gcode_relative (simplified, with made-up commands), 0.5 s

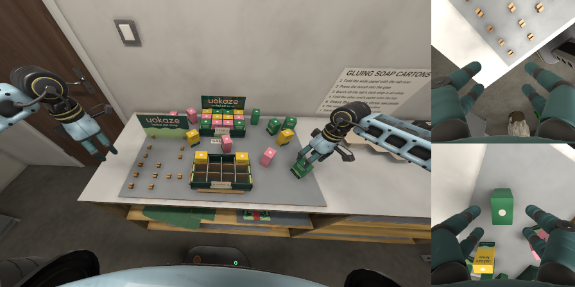R 470 -357 133, 0 0 -100, -45 90 0, 60, tips 19 -38 131, 19 38 131, -19 38 131, -19 -38 131. L 403 390 240, 0 -1 -100, -65 -76 1, 58, tips 18 37 131, 19 -37 131, -19 -37 131, -19 37 131. Base. Head 3 50. Camera 130 4 615, 64 3 -77, 5 -100 0

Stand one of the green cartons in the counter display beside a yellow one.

T1 G91 G1 X1.1 Y-0.9 Z-22.8 A0.5 B0.1 C-0.1 S49.9
T1 M100 (thumb) 0.0 5.9 0.1
T1 M100 (index) 0.0 -4.9 -0.1
T1 M100 (middle) 0.0 -5.1 0.0
T1 M100 (ring) 0.0 5.5 0.1
T2 G91 G1 X0.0 Y0.0 Z0.0 A0.0 B0.0 C0.0 S58.6
